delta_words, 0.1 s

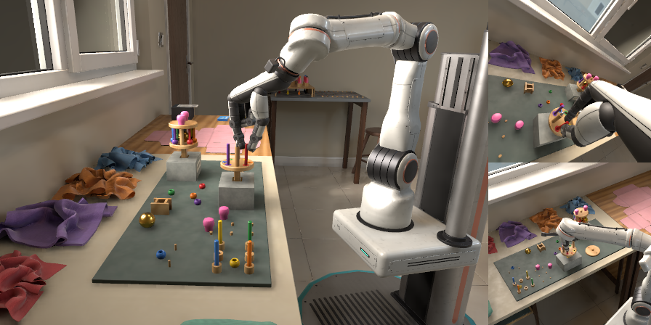R 10 234 912, -4 100 3, -78 -5 62, 0, tips 21 51 176, 23 80 178, 9 64 90, -14 60 80, -31 59 72. Base. Camera 410, 0 30 95, 100 -1 0

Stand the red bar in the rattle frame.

R right 0 open 6t500495500i499506500m500500504r500499504l500498503 B500500500
